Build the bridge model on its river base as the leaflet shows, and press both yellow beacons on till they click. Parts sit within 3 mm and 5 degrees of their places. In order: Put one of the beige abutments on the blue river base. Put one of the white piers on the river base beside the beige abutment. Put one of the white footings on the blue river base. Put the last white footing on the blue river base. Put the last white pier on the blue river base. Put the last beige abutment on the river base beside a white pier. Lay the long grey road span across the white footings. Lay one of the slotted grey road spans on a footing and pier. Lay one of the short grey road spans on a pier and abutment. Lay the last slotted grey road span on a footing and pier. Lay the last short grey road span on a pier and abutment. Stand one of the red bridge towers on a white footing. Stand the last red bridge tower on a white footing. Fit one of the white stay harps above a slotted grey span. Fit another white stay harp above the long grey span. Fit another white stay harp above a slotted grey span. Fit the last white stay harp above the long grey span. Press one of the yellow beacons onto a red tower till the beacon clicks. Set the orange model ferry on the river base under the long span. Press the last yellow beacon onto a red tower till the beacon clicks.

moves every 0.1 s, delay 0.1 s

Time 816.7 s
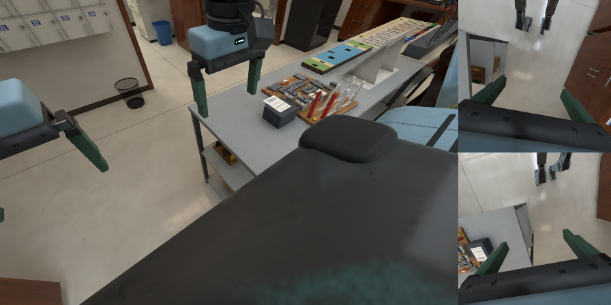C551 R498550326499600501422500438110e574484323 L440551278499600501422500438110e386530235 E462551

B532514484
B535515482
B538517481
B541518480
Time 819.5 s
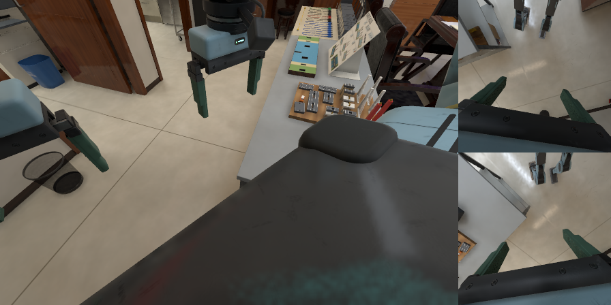C551 R498550326499600501422500438110e575484323 L440551278500600501422500438110e387530235 E462551

B568528467
B566528468
B565528468
B565527469
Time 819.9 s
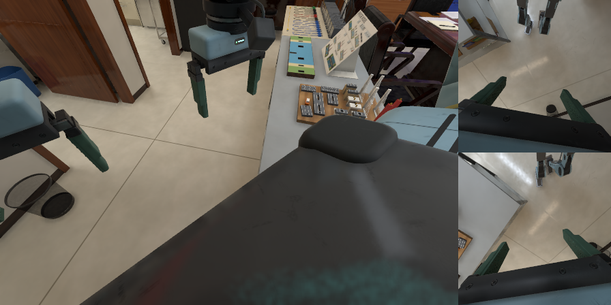C551 R498550326500600501422500438110e575484323 L440551278500600501422500438110e387530235 E462551

B564526469
B562526470
B560525471
B559525472
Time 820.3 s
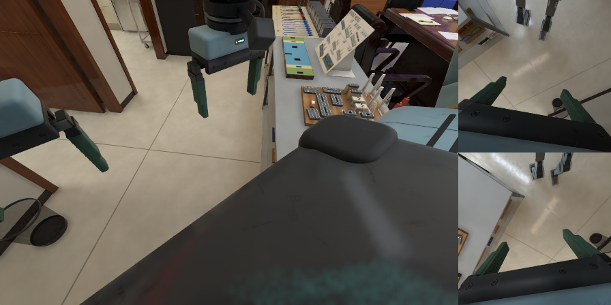C551 R498550326500600501422500438110e575484322 L440551278500600501422500438110e387530234 E462551

B557524473
B555523473
B553522474
B551521475
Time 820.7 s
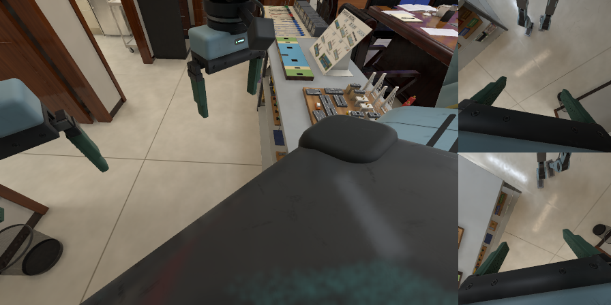C551 R498550326500600501422500438110e575484323 L440551278500600501422500438110e387530235 E462551

B548521477
B546520478
B544519479
B541517480
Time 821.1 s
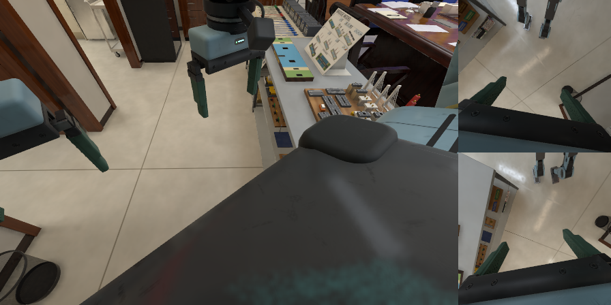C551 R498550326500600501422500438110e575484323 L440551278500600501422500438110e387530235 E462551

B538516481
B535515482
B533514484
B530513486
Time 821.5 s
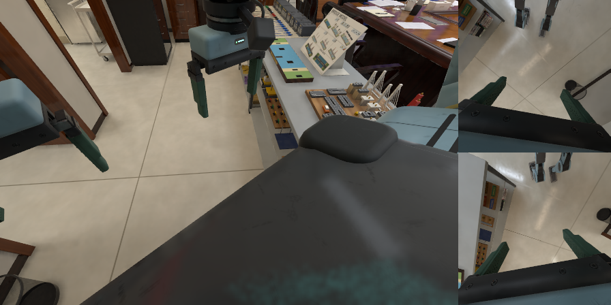C551 R498550326500600501422500438110e575484322 L440551278500600501422500438110e387530234 E462551

B527512487
B524511488
B521509490
B518508491
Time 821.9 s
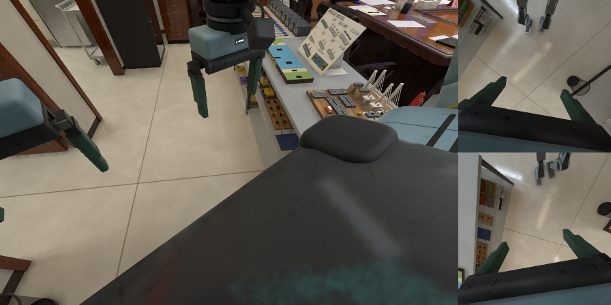C551 R498550326500600501422500438110e575484322 L440551278500600501422500438110e387530234 E462551

B515507493
B511505494
B508503496
B505502498
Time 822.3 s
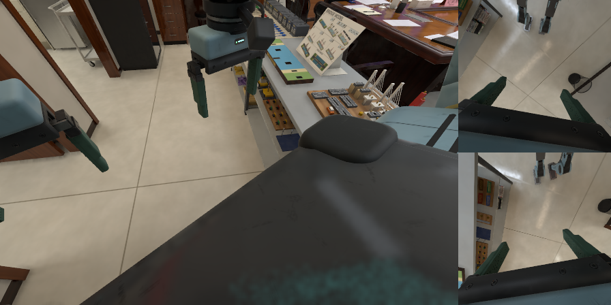C551 R498550326500600501422500438110e575484322 L440551278500600501422500438110e387530234 E462551

hold
hold
hold
hold
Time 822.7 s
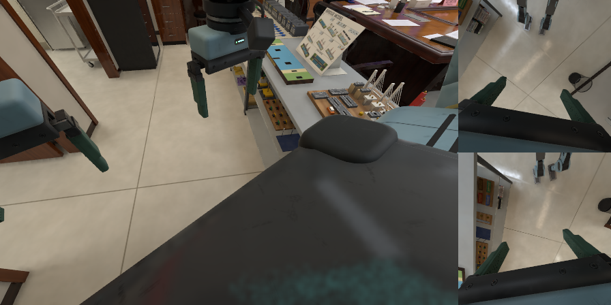C551 R498550326500600501422500438110e575484323 L440551278500600501422500438110e387530235 E462551

hold
hold
B501500499
B504501497
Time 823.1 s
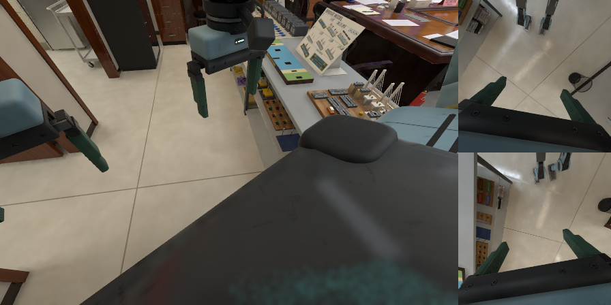C551 R498550326500600501422500438110e575484323 L440551278500600501422500438110e387530235 E462551

B509501493
B514502489
B518503486
B523503483
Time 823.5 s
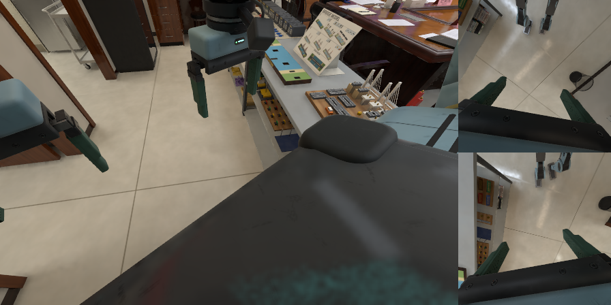C551 R498550326499600501422500438110e574484323 L440551278499600501422500438110e386530235 E462551

B527503479
B531504476
B536504473
B540505469
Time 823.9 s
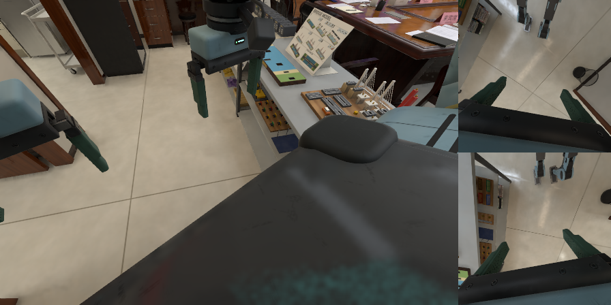C551 R498550326499600501422500438110e574484323 L440551278499600501422500438110e386530235 E462551

B543505466
B547505464
B551506461
B554506458
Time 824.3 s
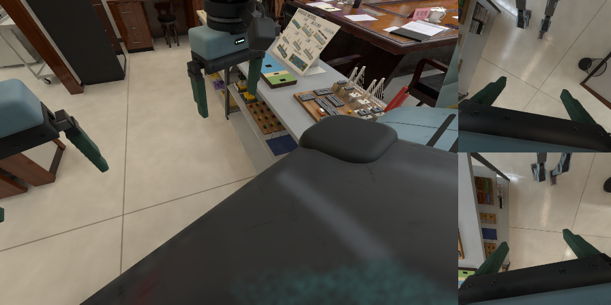C551 R498550326499600501422500438110e575484323 L440551278500600501422500438110e387530235 E462551

B557506456
B560506454
B562506452
B564507450
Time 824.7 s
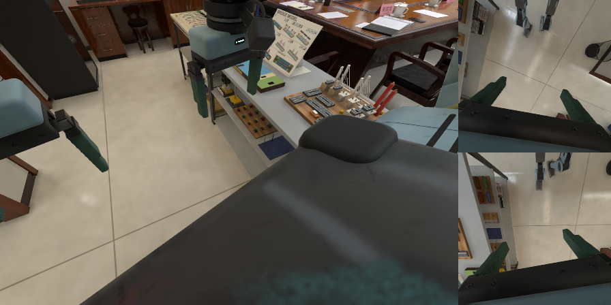C551 R498550326499600501422500438110e575484323 L440551278500600501422500438110e387530235 E462551

B567507449
B569507447
B570507446
B571507445
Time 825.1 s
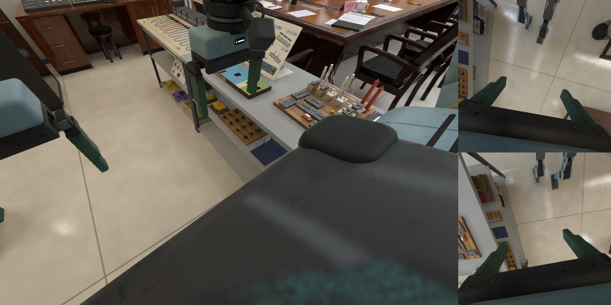C551 R498550326499600501422500438110e575484323 L440551279500600501422500438110e387530235 E462551

B572507444
B573507443
B574507443
B574507444
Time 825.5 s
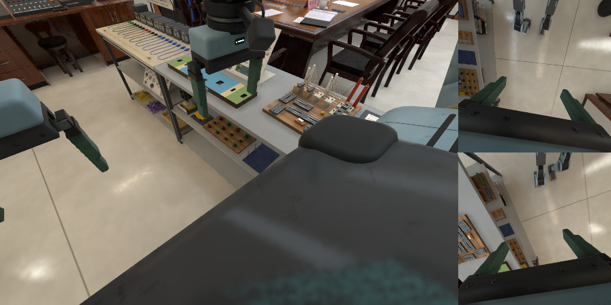C551 R498550326499600501422500438110e575484323 L440551278500600501422500438110e387530235 E462551

B573507444
B572507444
B572506444
B571506446
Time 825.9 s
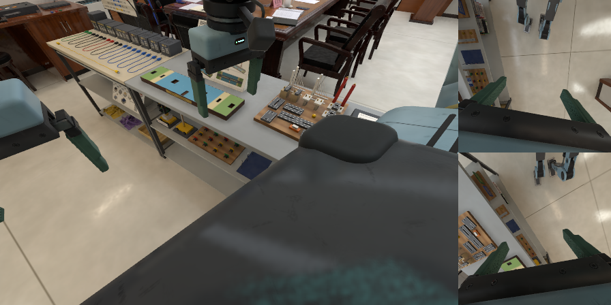C551 R498550326499600501422500438110e575484323 L440551278500600501422500438110e387530235 E462551

B569507447
B567507448
B565507449
B563507451
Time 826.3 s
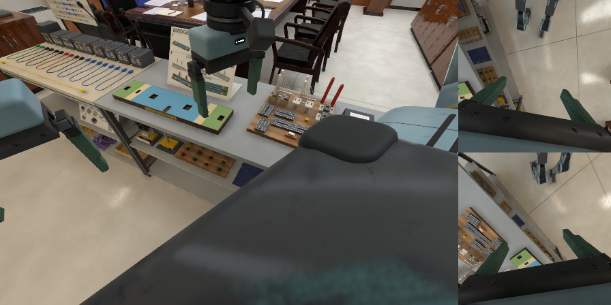C551 R498550326500600501422500438110e575484323 L440551278500600501422500438110e387530235 E462551

B561506453
B558506455
B555506458
B552506460
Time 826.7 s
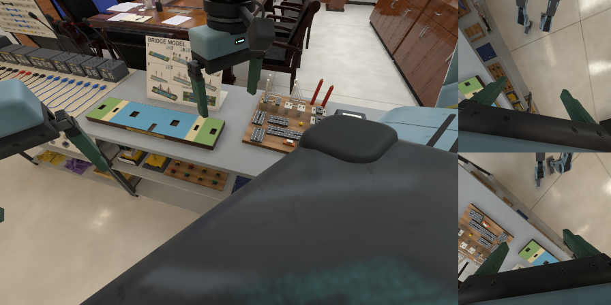C551 R498550326500600501422500438110e575484322 L440551278500600501422500438110e387530234 E462551

B548505463
B545505465
B541505468
B537505471
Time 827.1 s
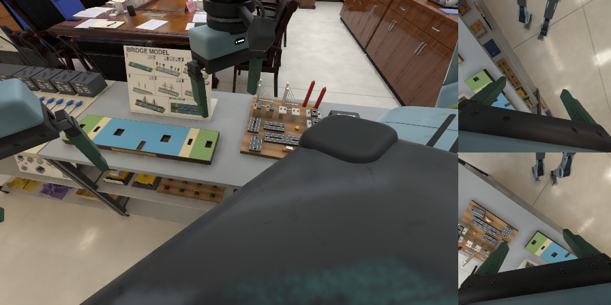C551 R498550326499600501422500438110e575484323 L440551278500600501422500438110e387530235 E462551

B533504475
B528504478
B524503481
B520503485
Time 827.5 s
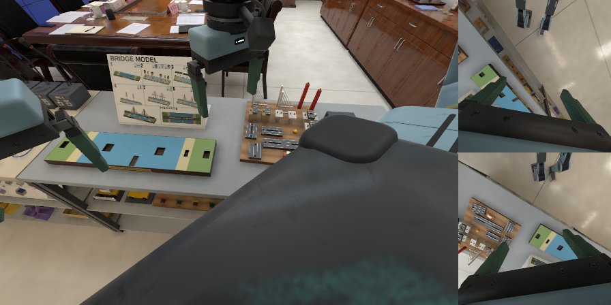C551 R498550326500600501422500438110e575484322 L440551278500600501422500438110e387530234 E462551

B515502489
B510501492
B506501495
hold
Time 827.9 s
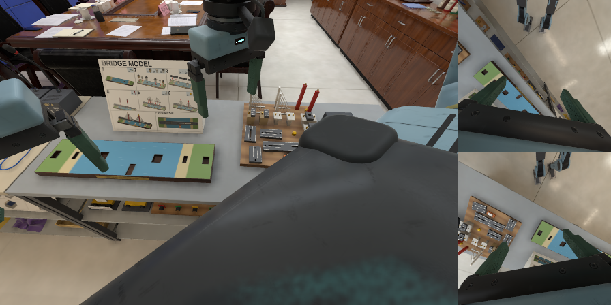C551 R498550326500600501422500438110e575484322 L440551278500600501422500438110e387530234 E462551

hold
hold
hold
R500499501499501501500
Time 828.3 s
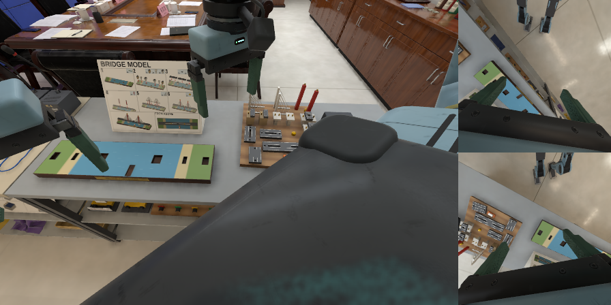C551 R498550326500600501422500438110e575484323 L440551278500600501422500438110e387530235 E462551

R499498502499503503500
R499497502498505504500e507500497
R499496502497506506500
R498494504496507508500e512501496
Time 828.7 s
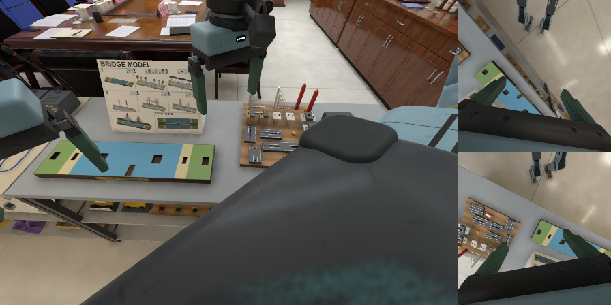C551 R498549326496600499419496441110e576484322 L440551278500600501422500438110e387530235 E462551

R498492505495509509500e514500494
R497490506495510511500e516502494
R496489508494512513500e518505494
R495486510493514514500e520506493
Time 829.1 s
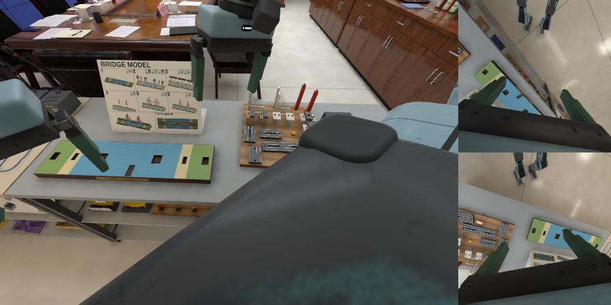C551 R497546329482598493414481453110e583485320 L440551279500600501422500438110e386531235 E462551

R495484512492515516500e522508494
R496480514491515518500e524510493
R497477517491516520500e525512492
R497476520490518521500e525515493
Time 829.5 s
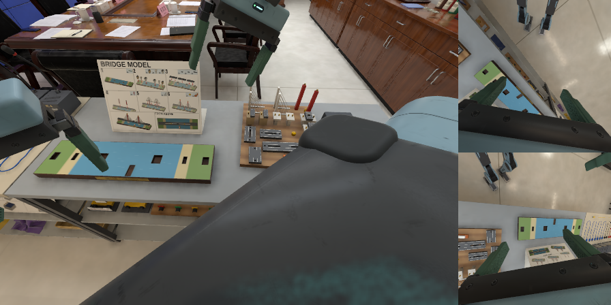C551 R495538334456589488414455476110e592489317 L440551279500600501422500438110e387530235 E462551

R498471523489519523500e526516493
R501469527487519524500e525519494
R504468531486520526500e524522494
R507467535485521527500e523526495
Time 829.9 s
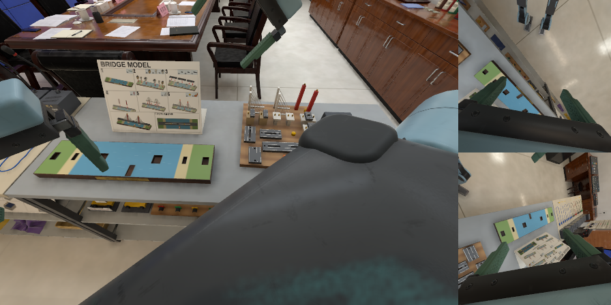C551 R494526344426566491433426509110e604496315 L440551279500600501422500438110e386530235 E462551

R511466538484521527500e522528497
R515468541482520528500e519529499
R519471545481520529500e517531500
R522477548480520529500e514534502
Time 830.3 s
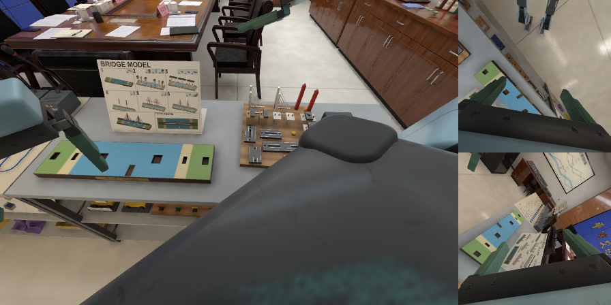C551 R499511361405529506476414545110e613508313 L440551279500600501422500438110e386530235 E462551

R525482550478520528500e510534504
R525490551477518527500e506535507
R524498551476517527500e502536510
R521508551474517526500
